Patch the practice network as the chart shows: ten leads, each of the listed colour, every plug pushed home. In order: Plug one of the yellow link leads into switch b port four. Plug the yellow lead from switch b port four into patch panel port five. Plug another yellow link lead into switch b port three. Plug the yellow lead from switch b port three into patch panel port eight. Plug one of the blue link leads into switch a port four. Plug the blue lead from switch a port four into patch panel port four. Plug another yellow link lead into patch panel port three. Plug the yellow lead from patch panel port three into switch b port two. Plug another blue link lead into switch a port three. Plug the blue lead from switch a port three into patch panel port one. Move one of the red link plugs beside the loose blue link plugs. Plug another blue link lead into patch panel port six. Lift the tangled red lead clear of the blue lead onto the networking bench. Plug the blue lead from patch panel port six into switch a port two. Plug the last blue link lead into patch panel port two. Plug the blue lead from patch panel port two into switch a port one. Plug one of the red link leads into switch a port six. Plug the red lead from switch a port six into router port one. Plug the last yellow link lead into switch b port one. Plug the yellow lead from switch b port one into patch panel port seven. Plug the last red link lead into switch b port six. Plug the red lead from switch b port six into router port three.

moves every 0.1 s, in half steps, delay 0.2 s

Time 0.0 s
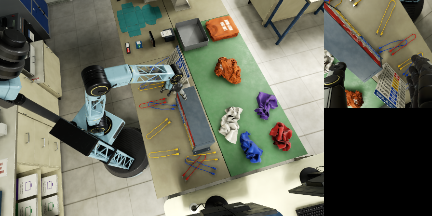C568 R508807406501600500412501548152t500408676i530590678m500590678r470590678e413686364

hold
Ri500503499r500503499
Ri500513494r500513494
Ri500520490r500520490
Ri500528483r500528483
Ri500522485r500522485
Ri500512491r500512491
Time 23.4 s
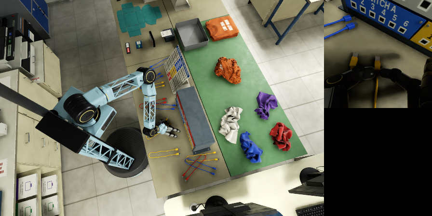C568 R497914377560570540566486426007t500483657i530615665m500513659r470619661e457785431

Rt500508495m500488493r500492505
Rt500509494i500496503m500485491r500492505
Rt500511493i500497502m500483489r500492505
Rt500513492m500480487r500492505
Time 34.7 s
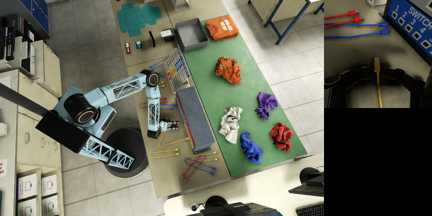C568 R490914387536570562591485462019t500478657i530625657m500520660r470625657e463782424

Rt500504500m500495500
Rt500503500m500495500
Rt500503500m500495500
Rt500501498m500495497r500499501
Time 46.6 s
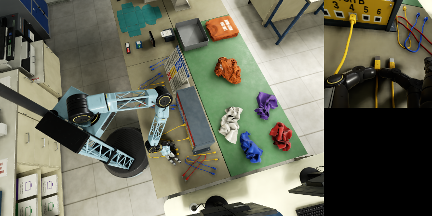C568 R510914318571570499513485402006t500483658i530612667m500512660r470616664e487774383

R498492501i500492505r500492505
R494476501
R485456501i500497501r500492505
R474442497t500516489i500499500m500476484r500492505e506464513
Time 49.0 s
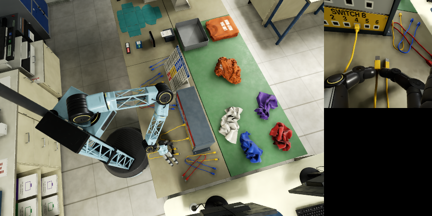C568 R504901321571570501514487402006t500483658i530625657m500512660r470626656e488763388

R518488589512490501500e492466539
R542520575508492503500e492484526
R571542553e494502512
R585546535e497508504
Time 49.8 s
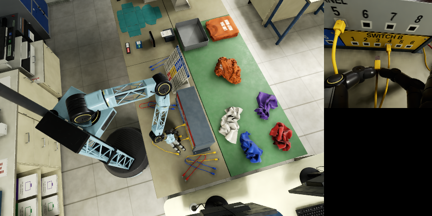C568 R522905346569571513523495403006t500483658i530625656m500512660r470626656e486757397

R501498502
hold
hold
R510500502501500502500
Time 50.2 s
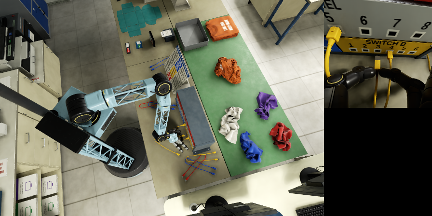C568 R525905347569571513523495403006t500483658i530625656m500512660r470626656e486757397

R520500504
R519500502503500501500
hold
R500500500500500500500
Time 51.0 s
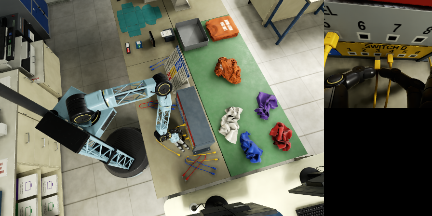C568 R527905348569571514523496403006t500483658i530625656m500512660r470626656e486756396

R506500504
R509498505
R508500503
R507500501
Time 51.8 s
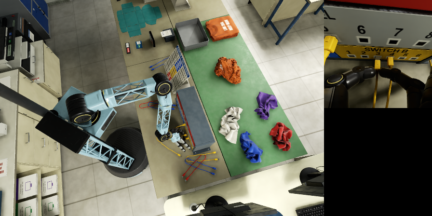C568 R529905348569572513523496403006t500483658i530625656m500512660r470626656e486755396

hold
R508500503502500495500
R512502503502500490500
R518504505501500488500
R520506506502500490500
R520504506e496516502
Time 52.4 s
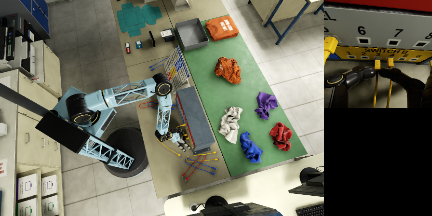C568 R531905348571569514523495403006t500483658i530625656m500513660r470626656e486757396

R522502505i500501499
hold
hold
hold
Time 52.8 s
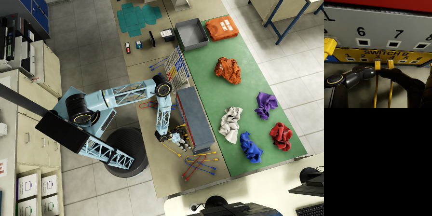C568 R532905349574566514523495403006t500483658i530625656m500513660r470626656e486759396

R505502502t500504498m500493497
R499500498t500501500m500499500
R497500499t500499500m500501500
R495500498
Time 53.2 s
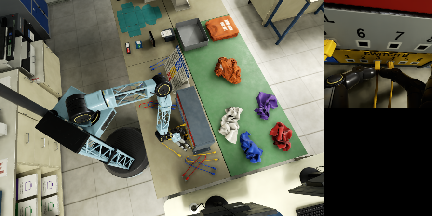C568 R532905349574566514523495403007t500483658i530626656m500513660r470626656e486759396

R482492495t500498500m500502500
R464484490t500497500i500499501m500504500
R444468484t500495500m500506500r500499501
R429458480500502500500t500496500e501480506
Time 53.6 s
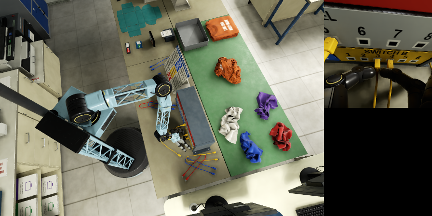C568 R529904348574566514523496403010t500481658i530626656m500515660r470626656e486758396

R431454471498510501500m500504500e501476506
R442460461498520501500e503474501
R464474453496530502500e505472496
R482488449496536502500e506474493
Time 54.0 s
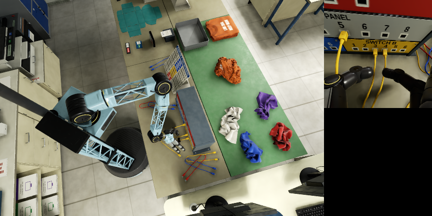C568 R515895342574567508516495401019t500478658i530625656m500520660r470625656e486753397

R494500450495538503500
R495504452495540503500
R497506451495540503500
R494508450495540503500
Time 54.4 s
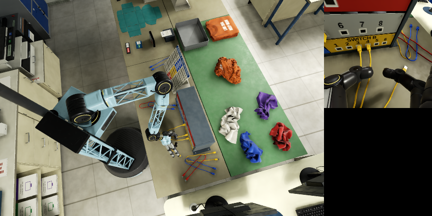C568 R513894331572568488490492401020t500477658i530625657m500521660r470625657e487749395

R497510451495540504500
R497514451495540504500e501490502
R497518451495540504500
R496522453495538504500
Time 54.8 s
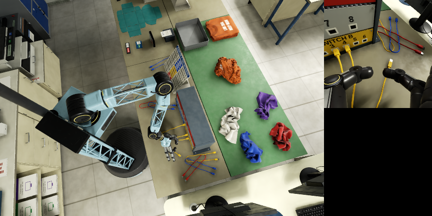C568 R512896321565569467464489407020t500477658i530625657m500521660r470625657e488746392

R495528461496534506500
R496534469498526505500
R499524483499514503500
R499510494498506501500
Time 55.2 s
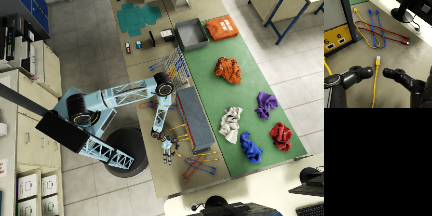C568 R511902312553570452444486418020t500477658i530625657m500521660r470625657e489749391

hold
hold
R511516490
R523532483
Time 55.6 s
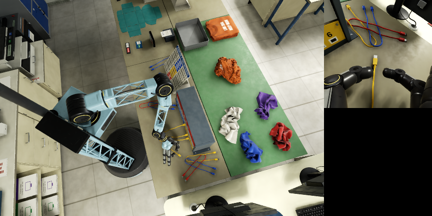C568 R511903312552570450442485420020t500477658i530625657m500521660r470625657e488750392

R525542482e501538484
R518542487e498542490
R512534492
R505526496
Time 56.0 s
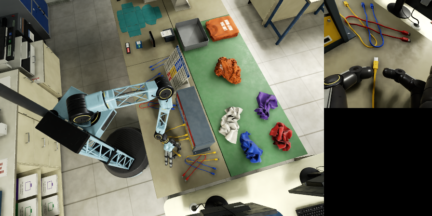C568 R515911308552570450442485420020t500477658i530625657m500521660r470625657e489757389

R502514499
hold
hold
Rt500504500m500497500
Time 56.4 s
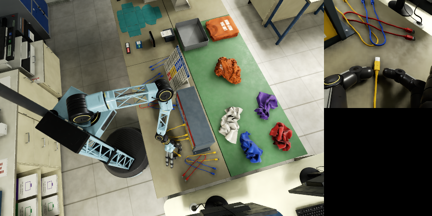C568 R516914308552570450442485420020t500477657i530625657m500521660r470625657e488760388

Rt500506500m500495500
Rt500505501
R499502498t500504501m500495501
Rm500495500
Rt500503500m500495500
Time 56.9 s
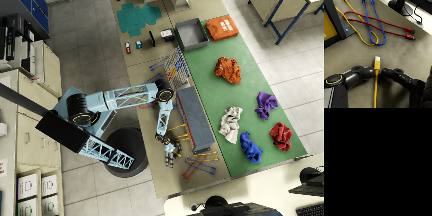C568 R516914308552570450442485420011t500482657i530625657m500516660r470625657e488760388

Rt500499500m500499500
Rt500504497i500498502m500490494r500498502
R500502500t500510493i500494505m500481488r500494505
Rt500515490i500492507m500474482r500492507
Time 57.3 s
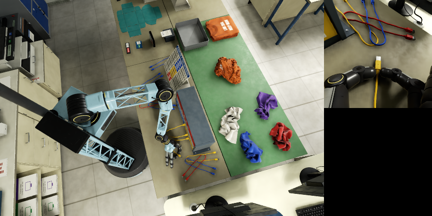C568 R516914308552570450442486420007t500483658i530625657m500514661r470625657e488760388

Ri500492506m500475483r500492506
Rt500516490i500492506m500474483r500492506
Ri500492506r500492506
Ri500492505r500492506
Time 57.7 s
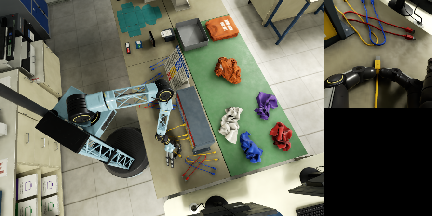C568 R516914308552570450442485420006t500483658i530616664m500513660r470617663e488760388

Rt500517489i500492505r500492506
Ri500492505r500492505
R499492503i500492505r500492505
R494476505
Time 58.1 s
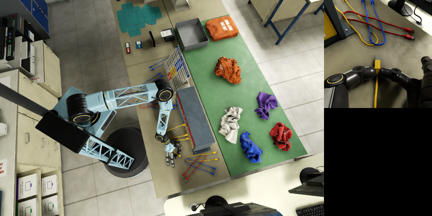C568 R516914308551570450442484420006t500483658i530607670m500513660r470615666e488760389

R487456510i500496502r500492505
R479442517t500515490m500476484r500492505
R481450516t500512492i500497501m500481488r500492505e499454521
R491474509t500511493i500497501m500483490r500493504
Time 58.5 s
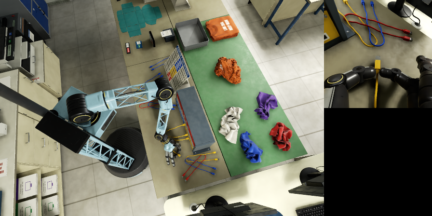C568 R514908309551570450442485420006t500483658i530600675m500513660r470606671e489753390

R498494501t500513492i500497501m500480488r500497501
Rt500510494i500496502m500485491r500498501
Rt500508495i500496501m500488493r500498501
R498500501i500516491r500514491
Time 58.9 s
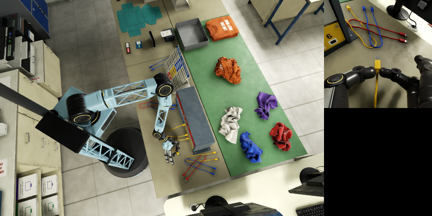C568 R512903311552570450442485420006t500483658i530596676m500513660r470598675e488750392

Ri500516491r500516491
Ri500516491r500515490
Ri500515490r500515489
Ri500514489r500512490
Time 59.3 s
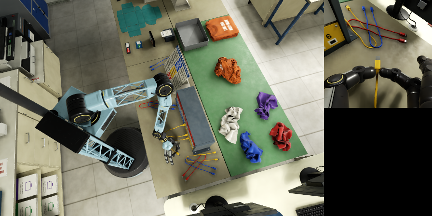C568 R512903311552570450442485420006t500483658i530608669m500513660r470611668e488750392

Ri500513489r500511491
Ri500505495
Ri500506495
hold
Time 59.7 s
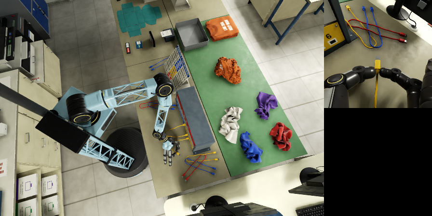C568 R512903311552570450442485420006t500483658i530621661m500513660r470625657e488750392

hold
R501490506502490499500
R503478512504480498500
R503468516505470497500
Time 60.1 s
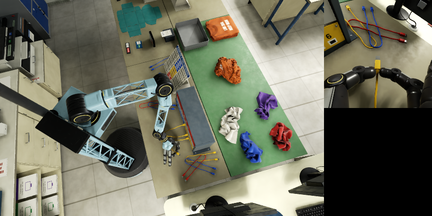C568 R512903311552570450443485419006t500483658i530624658m500513660r470627655e489750391

R504466518507464497500
R503464521509460496500
R504464522510458498500
R504466522508458498500e508484474
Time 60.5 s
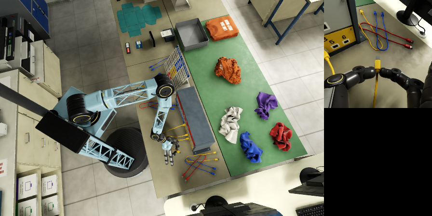C568 R513898314561570463458488410006t500483658i530624657m500513660r470626655e490746388

R503468521508460498500
R504470522511460499500e506492475
R506470522511458499500
R510474522509458500500
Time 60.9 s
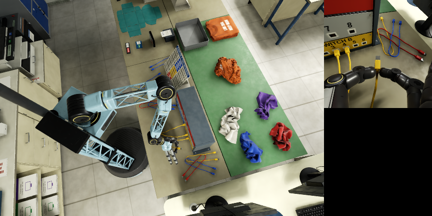C568 R513890320569571487488494401006t500483658i530624657m500513660r470626655e492742381

R516482524509460500500
R541496527507468501500e503500488
R562510528507476501500e501506497
R569516525
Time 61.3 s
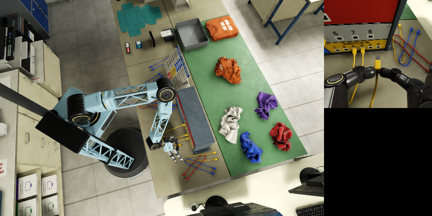C568 R516885325569571511515500401006t500483658i530624657m500513660r470626655e493741378

R557512517
R533506509
hold
R501500502
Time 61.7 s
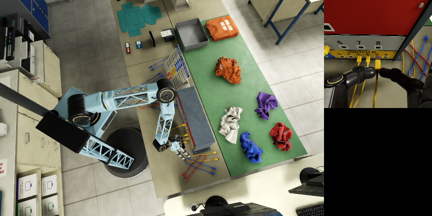C568 R528888329568571518523502403006t500483658i530624657m500513660r470626655e493741378

hold
R503498501497500499500
R512498503493500499500
R524498504491500500500
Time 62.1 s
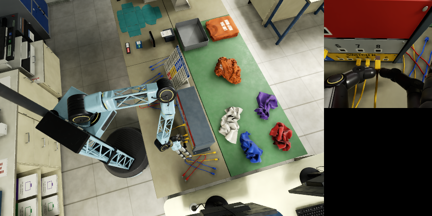C568 R529888330568571518523502403006t500483658i530624657m500513660r470626655e492741378

R522498505492500502500
R514498502
R508500503
R507500501
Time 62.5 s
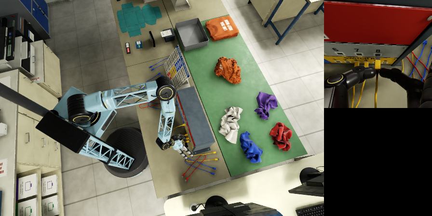C568 R533888330567572514523497403006t500483658i530624657m500513660r470626655e492740382

R505500502
hold
hold
hold
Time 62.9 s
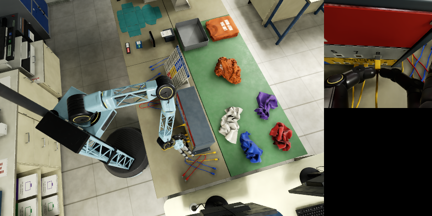C568 R534888331567573514523497403006t500483658i530624657m500513660r470626655e492740382

R508500503
R515500504
R520502504e501502506
R520504506
R521504508
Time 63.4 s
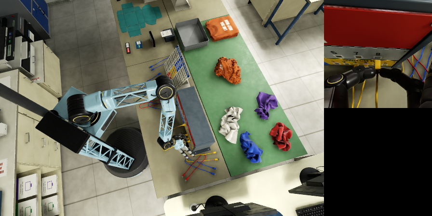C568 R535888331567573514523497403006t500483658i530624657m500513660r470626655e492740382

R523504507i500503497
hold
hold
R505500502t500506497i500502498m500490496
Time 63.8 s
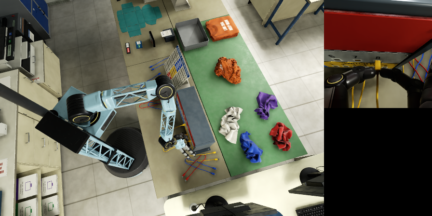C568 R537888331567573514523497403007t500483657i530625657m500513659r470626655e492740382

R499500498t500502499i500501499m500496499
R497500499t500499500i500500501m500501500
R495500498
R483494497t500499500i500501499
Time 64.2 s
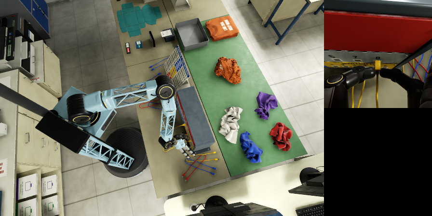C568 R537888331568572514523497403007t500483658i530625657m500513660r470626655e492740382

R465486497t500497500m500503500e498492510
R444478513500502500500t500494500m500506500r500499501
R431476537497504499500t500495500
R435484568496506497500e479486568
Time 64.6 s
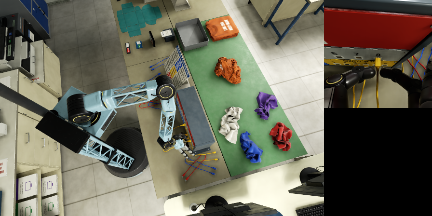C568 R532886331567573514523497403010t500481657i530622660m500515660r470626655e491738384

R451494594496506497500r500499501e470486591
R461506609497508499500i500503497e464490597
R466508611496508497500m500501500e459492597
R465516609495508498500e454502595
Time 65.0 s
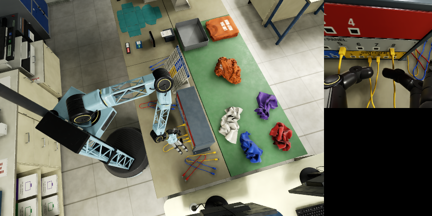C568 R520884346569572509519495402019t500477657i530622659m500520660r470625656e486735400

R464516607495508498500e451496594
R465518609496508500500e446498592
R467520608497508499500e442502592
R467520608496508497500
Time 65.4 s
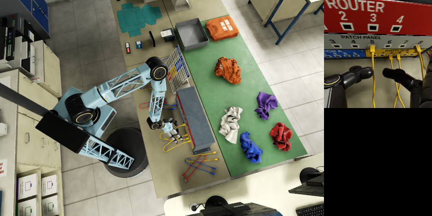C568 R513887368570571503513492401020t500477657i530622659m500521660r470625657e476735419

R466522607495508498500
R464526607495508498500
R466528607496508500500e427512579
R467532604496508500500e425516575
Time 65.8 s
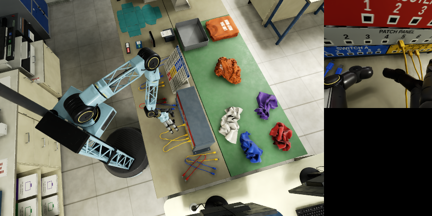C568 R506891390571571497507489401020t500477657i530622659m500521660r470625657e463736436

R469536599496506500500
R474542581497504499500
R482544555497504499500
R491530528
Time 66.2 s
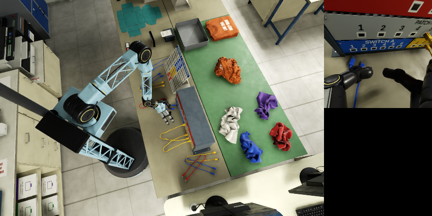C568 R500897408571570493503487401020t500477657i530622659m500521660r470625657e452738447

R496512511
hold
hold
hold
